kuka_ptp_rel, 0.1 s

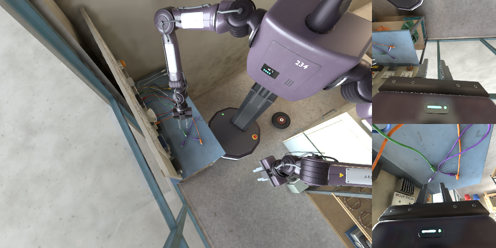R joints 61 68 -124 100 3 -5 64, 400 -261 94, 41 40 -82, -69 72 0, 30. L joints 62 66 -76 127 -70 -24 115, 407 197 284, 26 -14 -96, 48 88 0, 30. Torso joints 936. Base. Camera 620 -10 1125, -22 -23 -95, -63 77 -4

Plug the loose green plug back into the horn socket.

R: PTP_REL {A1 -1.86, A2 -2.14, A3 0.30, A4 -2.87, A5 1.36, A6 0.58, A7 0.44}
